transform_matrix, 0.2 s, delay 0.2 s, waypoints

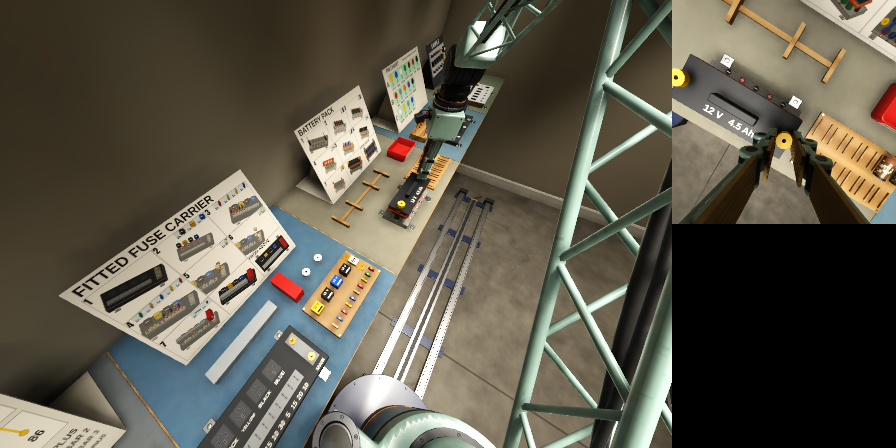R 773 358 963, 0 0 -100, 92 40 0, 24. Base. Camera 41 252 1513, 50 34 -80, 57 -82 0
matrix: -0.397 0.918 0.003 0.773 0.918 0.397 -0.001 0.358 -0.002 0.002 -1.000 0.963; gripper: 0.024
base: 0.000 0.000 0.000

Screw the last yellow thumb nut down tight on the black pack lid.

matrix: -0.068 0.998 -0.001 0.773 0.998 0.068 0.006 0.358 0.006 -0.001 -1.000 0.963; gripper: 0.014
base: -0.001 0.000 0.000
